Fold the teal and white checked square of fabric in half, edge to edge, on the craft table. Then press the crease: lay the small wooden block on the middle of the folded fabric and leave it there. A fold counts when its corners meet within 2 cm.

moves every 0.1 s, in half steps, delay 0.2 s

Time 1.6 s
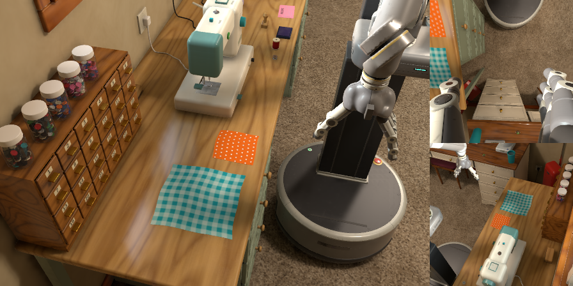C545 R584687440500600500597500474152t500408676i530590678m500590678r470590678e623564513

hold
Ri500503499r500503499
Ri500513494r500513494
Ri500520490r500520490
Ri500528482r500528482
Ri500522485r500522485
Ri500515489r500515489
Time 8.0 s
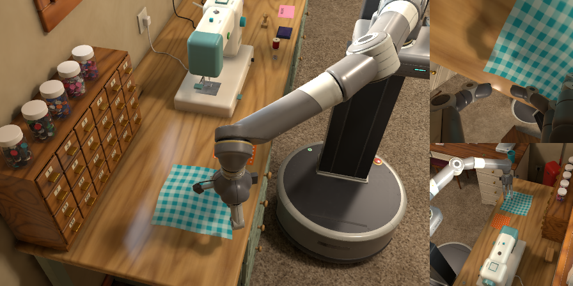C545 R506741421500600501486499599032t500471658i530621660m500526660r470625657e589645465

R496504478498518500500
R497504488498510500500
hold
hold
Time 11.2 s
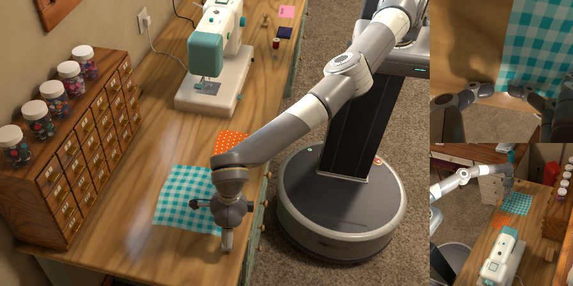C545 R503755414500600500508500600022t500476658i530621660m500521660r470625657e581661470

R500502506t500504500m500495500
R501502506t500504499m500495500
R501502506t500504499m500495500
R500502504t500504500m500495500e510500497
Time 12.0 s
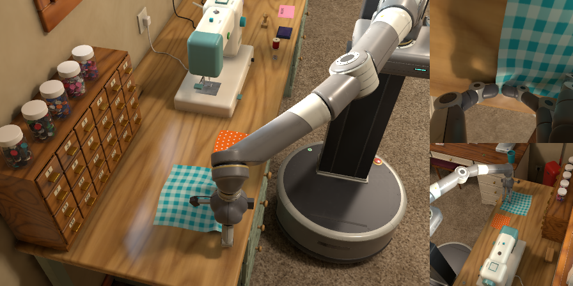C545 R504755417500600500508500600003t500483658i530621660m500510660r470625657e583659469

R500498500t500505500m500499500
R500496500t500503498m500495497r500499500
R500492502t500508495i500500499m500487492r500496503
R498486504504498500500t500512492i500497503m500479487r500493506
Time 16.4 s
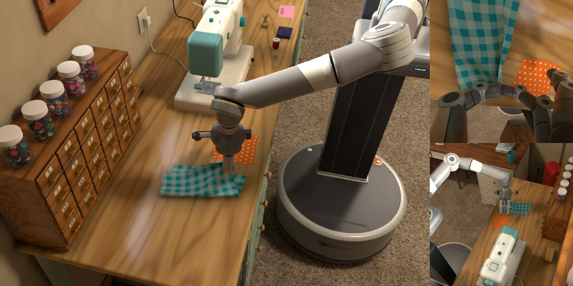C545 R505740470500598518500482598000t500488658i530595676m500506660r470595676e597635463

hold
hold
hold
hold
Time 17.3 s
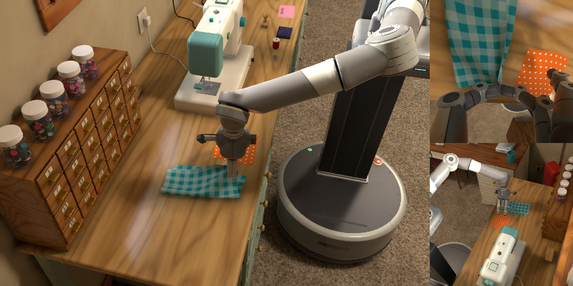C545 R508741469501598519507481598000t500488658i530595676m500506660r470595676e598636462

R523520490500518500500
R523526492500518500500
R519530494500518500500
R512528497500516500500e506526495
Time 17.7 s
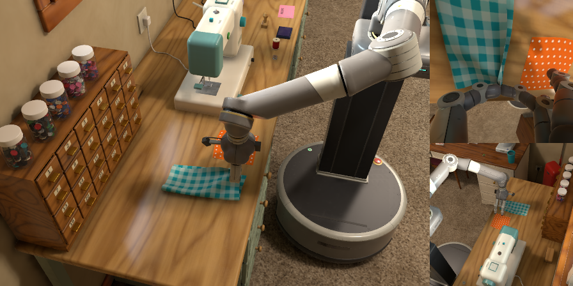C545 R513745466504598519519481596000t500488658i530595676m500506660r470595676e601639460

R508524499498512500500
R506518500498508500500
R504514500500506500500
hold
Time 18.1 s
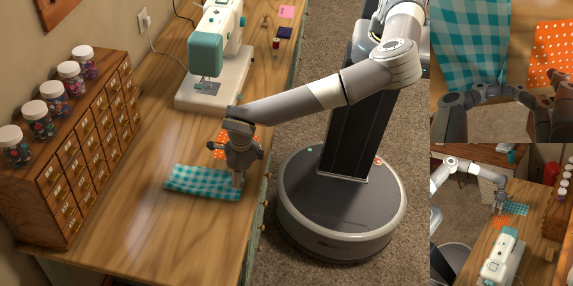C545 R515751465506598518529481594000t500488658i530595676m500506660r470595676e602644459

hold
hold
hold
hold
Rt500505495i500507497m500489491r500508496
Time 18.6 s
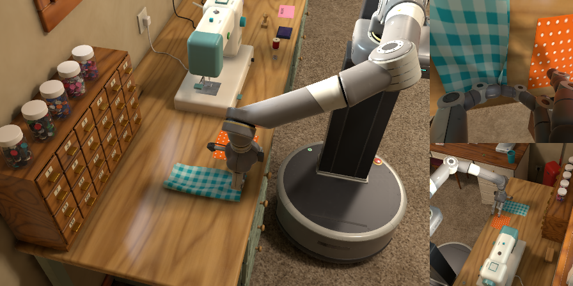C545 R516753465506598518531481593000t500488658i530595676m500506660r470595676e602645459

Rt500493499i500520489m500506497r500517491
Rt500485502i500522486m500518500r500525485
Rt500484501i500523484m500520501r500517489
Rr500515488
Rt500494500m500507501r500508493
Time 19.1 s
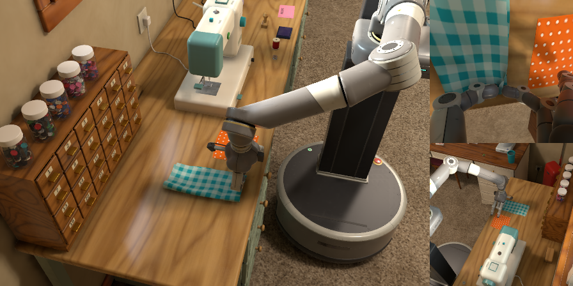C545 R516752465506598518531481593012t500480658i530613666m500515659r470614666e602645459

Rm500502500
hold
hold
R500500502
hold
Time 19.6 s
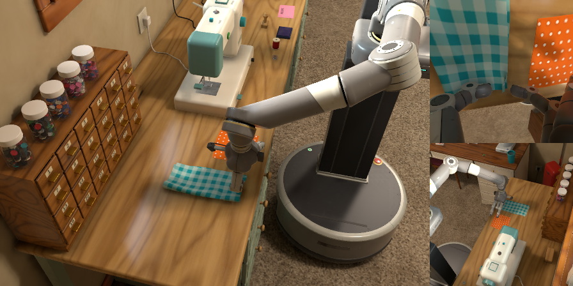C545 R516752465506598518531481593032t500471658i530625657m500526660r470624657e602645459

R502500502
R502500504
R502500504
R502500504
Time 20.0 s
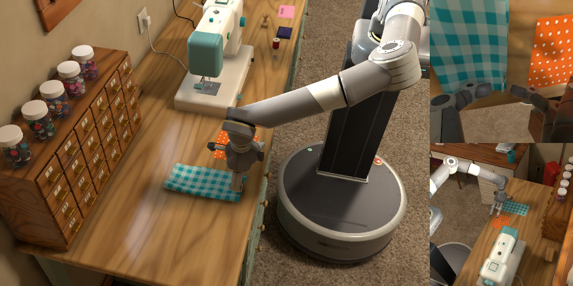C545 R516753466506598518531481593032t500471658i530625657m500526660r470624657e602645459

R502498504
R501498506
R501494506t500497500m500503500
R502484504t500491502m500512505
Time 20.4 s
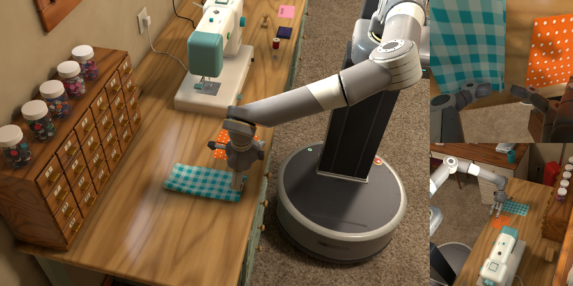C545 R516752467506598518531481593032t500471658i530625657m500526660r470624657e602645459

R500472504t500487511m500520518
R498456506t500477517m500521515
R493444509498496502500t500473515m500524511
R483434513494490501500
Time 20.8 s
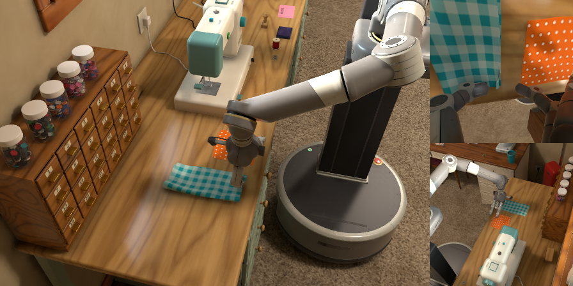C545 R516748468506598518531481593056t500462664i530625657m500541672r470624657e603642459

R472428518492486501500
R464436519492484501500
R462450519490482501500
R465466513490482501500t500500499
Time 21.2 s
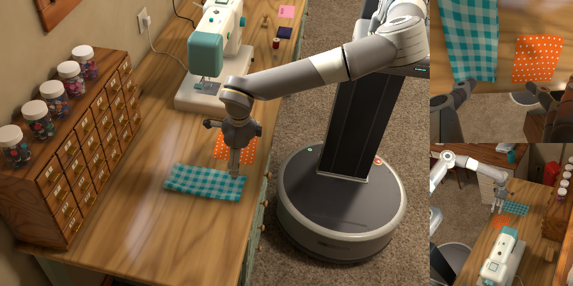C545 R512733471503599513523487596099t500437677i530625657m500560678r470624657e602631462

R471478512492486501500e479486514
R483488507e489496507
hold
R500500500
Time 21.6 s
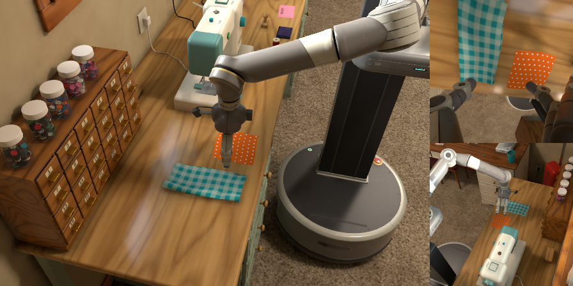C545 R504726474501600507512493599099t500438676i530625657m500560678r470624657e597623466

hold
R498500500500498502500
R485502507500498504500
R471502514497496508500
R460502521497494510500
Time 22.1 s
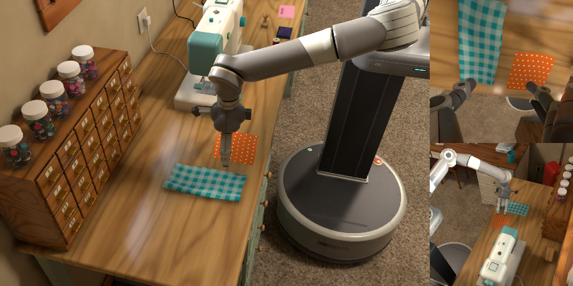C545 R504726474500600507511493599099t500438676i530625657m500560678r470624657e597623466

R456502526497494512500
R451502532497496514500
R447500538497494514500
R442500547497494514500
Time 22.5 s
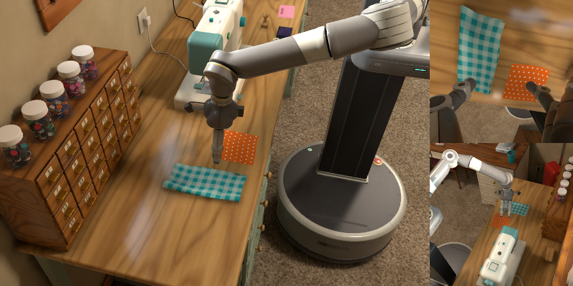C545 R496726479493600505508496600099t500438676i530625657m500560678r470624657e593624468

R439500553497494516500
R441498557497496516500
R441496561499496514500e464504523
R440496567499496512500e462508525
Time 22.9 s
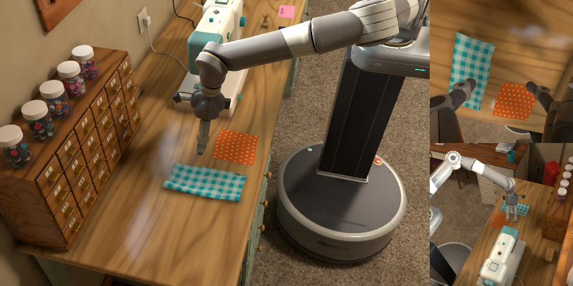C545 R483727489483599502503498600099t500438676i530625657m500560678r470624657e586623473

R444498568499498512500e459504529
R446498570501500512500
R448496570501500510500
R450496572501502510500
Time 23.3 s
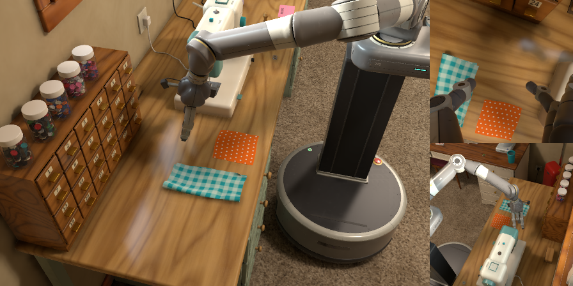C545 R470726503474597501501499600099t500438676i530625657m500560678r470624657e577624479

R452496572501502510500
R454498572501502508500
R454498574503504508500
R454498574503506508500
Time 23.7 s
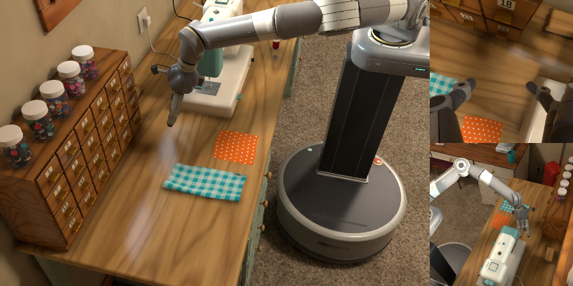C545 R458726519468595502502498600099t500438676i530625657m500560678r470624657e568625487

R456498573503506508500
R456500575503508510500
R454500574503510510500
R454504572505510510500e471534532
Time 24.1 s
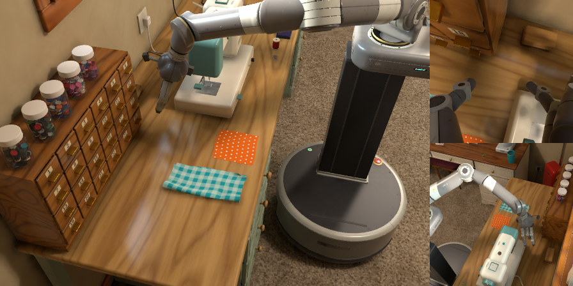C545 R448725536463593506505496600099t500438676i530625657m500560678r470624657e560629496

R452506570505512510500
R452508564505514512500
R453510560505514514500t500496500m500504500
R454514548505516514500t500488500m500512500
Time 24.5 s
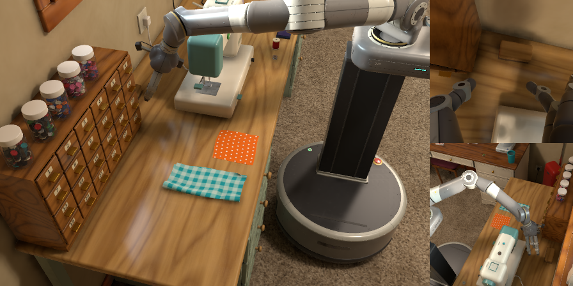C545 R437726553458590512514493599099t500438676i530625657m500560678r470624657e552636505

R455518536505516514500t500486500m500515500
R458522521505514516500t500488500
R465520511505514516500
R472518502505512514500
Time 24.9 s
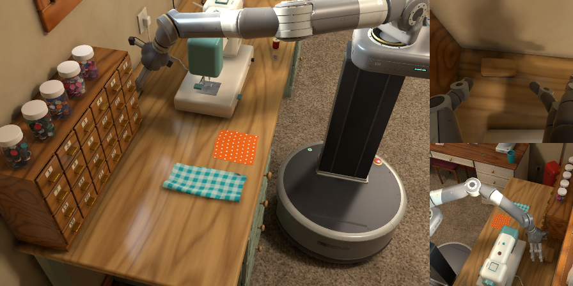C545 R427729564451585520526492596117t500429676i530625657m500570678r470624657e548645512

R476518494505508512500
R483514493503506510500
R487510493501506508500
hold
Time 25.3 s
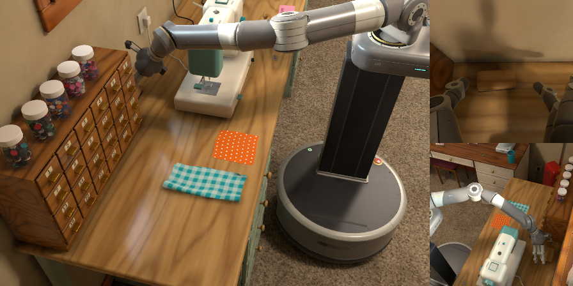C545 R420733566445579528536492593129t500423676i530625657m500575678r470624657e547655512

R498502498
R500500498500500502500
hold
hold
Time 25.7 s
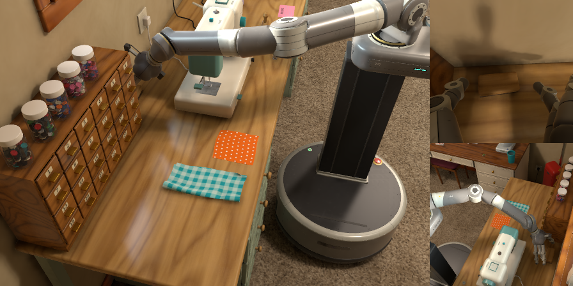C545 R418735565443577530538492592129t500423676i530625657m500575678r470624657e547658512

R494512503500498500500
R490526505
R487540507500498500500
R488544505498496502500
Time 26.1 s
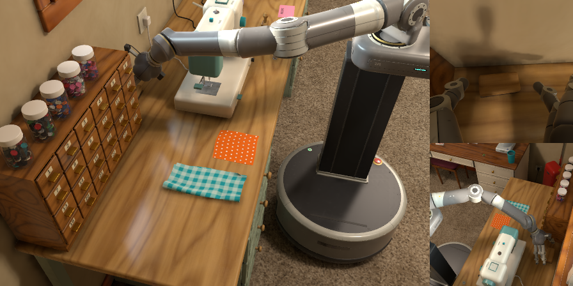C545 R418735565443576530538493592129t500423676i530625657m500575678r470624657e547658513

R494542503
R496534502
R498524500
R500518500
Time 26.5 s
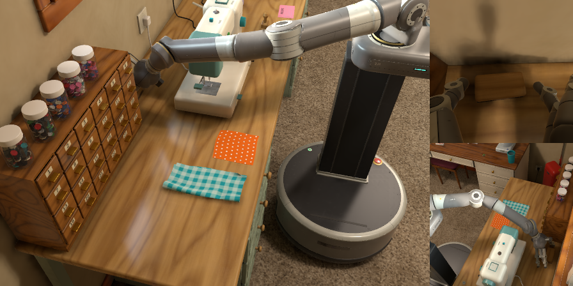C545 R415745567442577528536494593129t500423676i530625657m500575678r470624657e545664518

hold
hold
hold
R500500500t500506500m500495500
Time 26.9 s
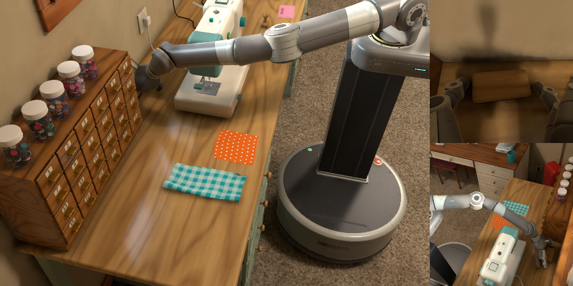C545 R415749566442576528536494593129t500423676i530625657m500575678r470624657e545667520

Rt500514500m500488500
Rt500513500m500488500
Rm500488500
Rm500495500
Rt500495501m500494501
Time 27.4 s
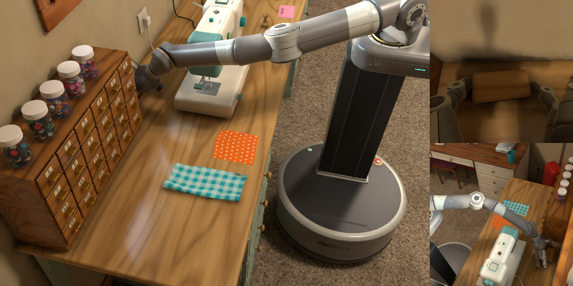C545 R414749566442576528536494593110t500432676i530625657m500566678r470624657e545667520

Rt500504502i500497503m500482501r500495504
Rt500514502i500493506m500470499r500493506
Rt500520501i500491508m500470498r500492506
Rt500525499i500492507m500467495r500492506
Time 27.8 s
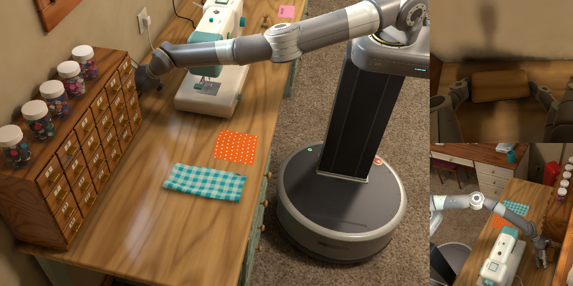C545 R414749566442576528536494593106t500431677i530625657m500561678r470624658e545667520

Rt500526499i500492506r500492506
Ri500492506r500492505
Rt500524499i500494504r500492505
R502494500t500522500i500494504m500465496r500492505
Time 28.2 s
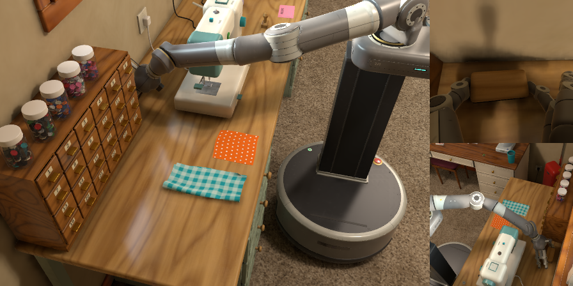C545 R414749566442576527536494593103t500433677i530615666m500559678r470614665e545667520

R502486500i500497502m500466496r500492505e501502492
R502478500i500496502r500492504e501496490
R504476500t500521500m500467496r500492504e501484490
R504470498r500493504
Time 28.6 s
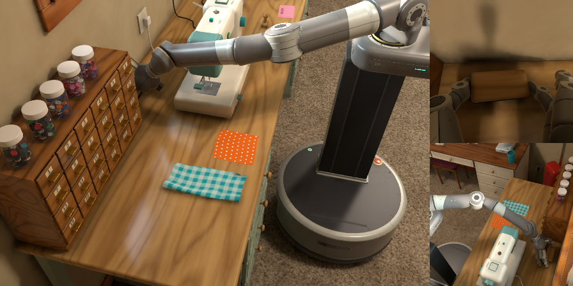C545 R415748566442576528536494593103t500433676i530608670m500559678r470605671e545667519

R508466497i500496502m500468497r500495503
R510470497i500495503
R508476497
R506488499
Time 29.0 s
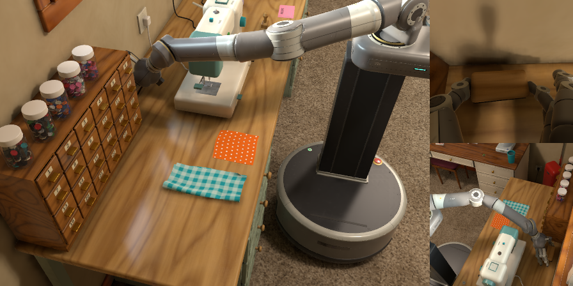C545 R416742566442576528536494593103t500433676i530604672m500559678r470596676e546662516

Rt500523500m500466496
hold
hold
R508494503499498494500
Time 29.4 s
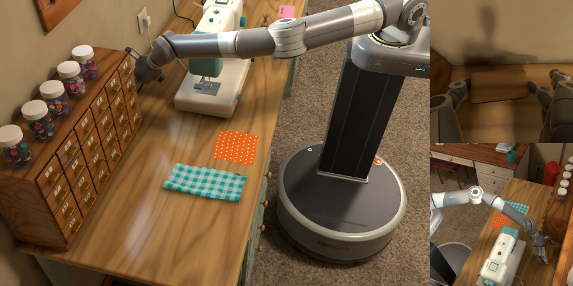C545 R417739566442576528536494593103t500433676i530600675m500559678r470595676e547659514

R516488501497494488500
R522484500495492484500
R528484496496488482500
R535482487496484482500
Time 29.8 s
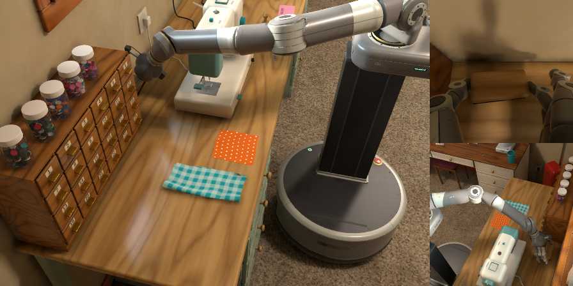C545 R419738566445579526534493594103t500433676i530599675m500559678r470595676e546657515

R544480476496480480500
R552482458498474482500
R557484443497470484500
R560488431499468488500e528446458
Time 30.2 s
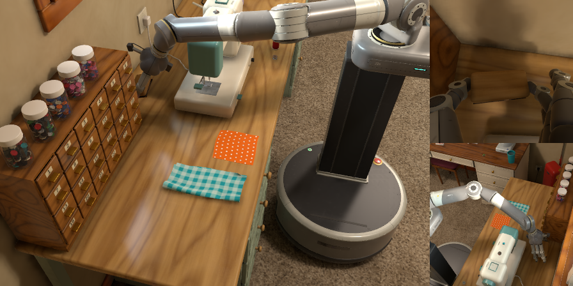C545 R428734562455588516519492598103t500433676i530599675m500559678r470595676e546648514

R558492425500468494500e534446453
R557496420500468498500e534448457
R553498418498466500500e535450463
R551502418498468502500e535450471
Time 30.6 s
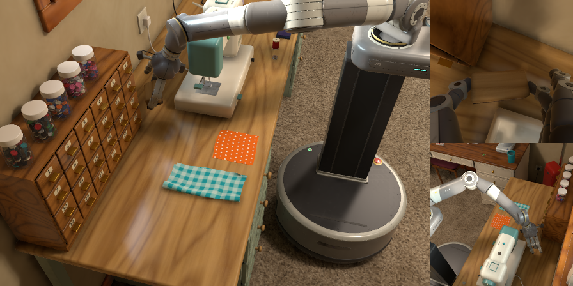C545 R441732546457590505494492599103t500433676i530599675m500559678r470595676e553635505

R549502418498468504500e534448477
R549504416498468506500
R549506416498468506500
R547508418496468506500
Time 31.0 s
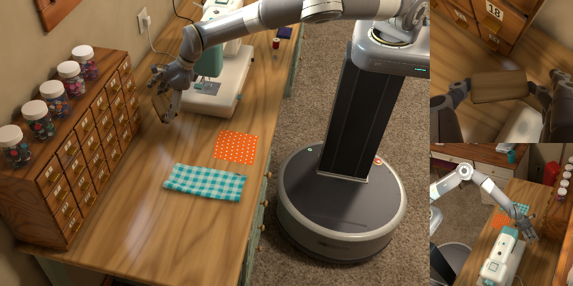C545 R452732527455589492469492595103t500433676i530599675m500559678r470595676e560623498

R545506417493468507500
R545506419493468507500
R545508417494468505500
R545510415494468505500e515492489
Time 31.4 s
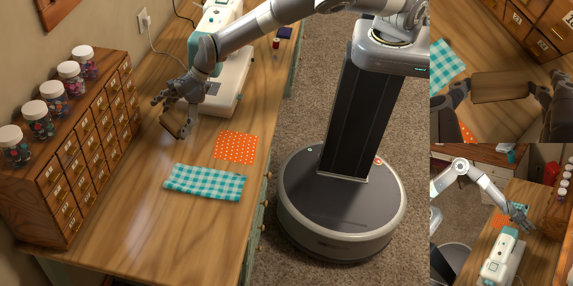C545 R462734508453586478447492584103t500433676i530599675m500559678r470595676e566614496

R545508417492468505500e513496487
R545508421492466505500e509496493
R543508421492466505500
R540508427494468503500
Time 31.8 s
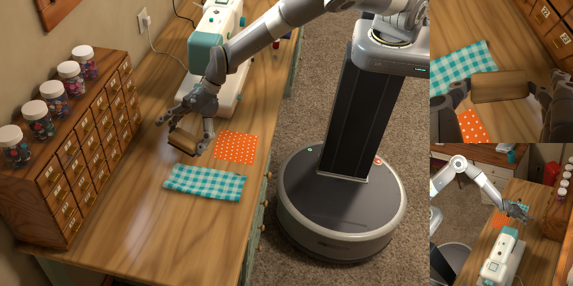C545 R472736489456582463428493569103t500433676i530599675m500559678r470595676e570611493

R538506433494472503500
R533506445494474501500
R530508452494476501500
R523508460496482502500
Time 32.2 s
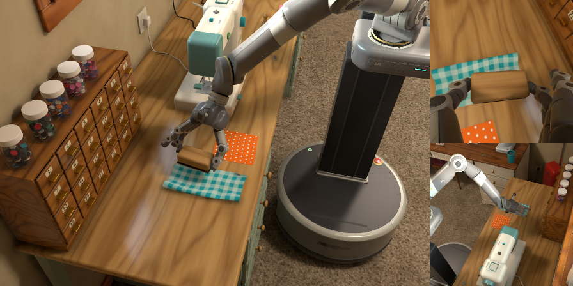C545 R481738473464578449414493550103t500433676i530599675m500559678r470595676e572611491

R521510466498486500500
R516512475498488500500
R509514487498492500500
R504510494
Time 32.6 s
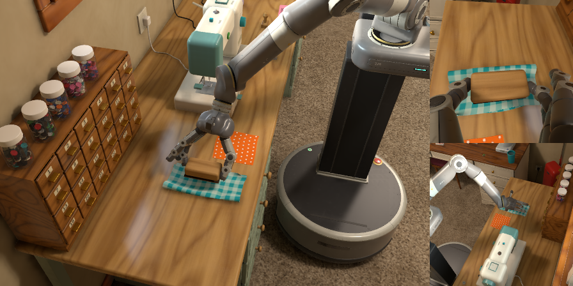C545 R486740464471577443408493538103t500433676i530599675m500559678r470595676e571613491

hold
hold
hold
R498506500502500500500
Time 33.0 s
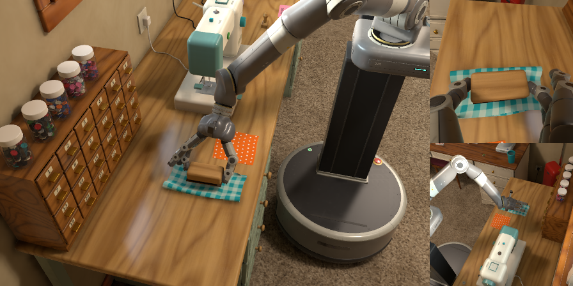C545 R487741462472577442407493536103t500433676i530599675m500559678r470595676e570614490

R500514500504500500500
R500520498506502500500
R500522498506502500500
R500518498
R500514498504500500500
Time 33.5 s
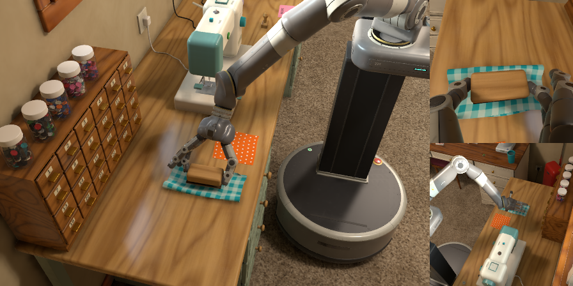C545 R487744462472578444407492536103t500433676i530599675m500559678r470595676e571616489

R500510500504502500500
R502506500
hold
hold
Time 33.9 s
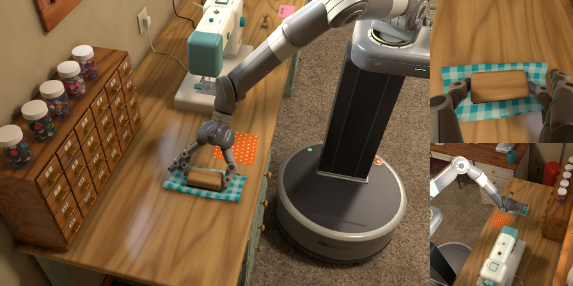C545 R487748462471580447407491537103t500433676i530599675m500559678r470595676e571618488

hold
Rt500518500m500474498
R500500500t500506500m500491500
Rt500499500m500501500
Rt500498500m500502500
Rt500497500m500503500
Rt500496501m500503500
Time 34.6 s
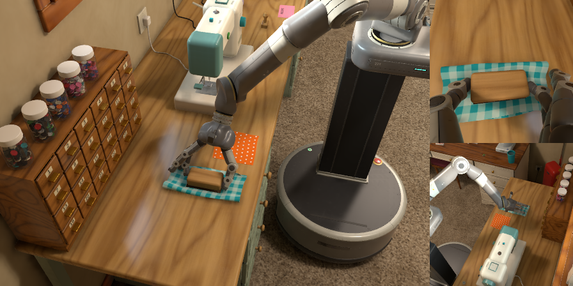C545 R487748462471580447407491537105t500432676i530599675m500560678r470595676e571619487

Rt500489501i500512492m500516500r500515492
Rt500490500i500518488m500514500r500517491
Rt500493500i500519487r500521487
Rt500499499i500515489r500515489
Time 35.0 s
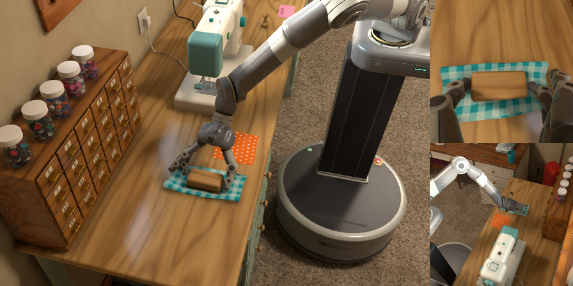C545 R487748462471580447407491537116t500427677i530601674m500566678r470597675e571619487

Ri500509493r500513490
Ri500506495r500509493
R500498500t500495500m500506500
R500488500t500490501m500513500
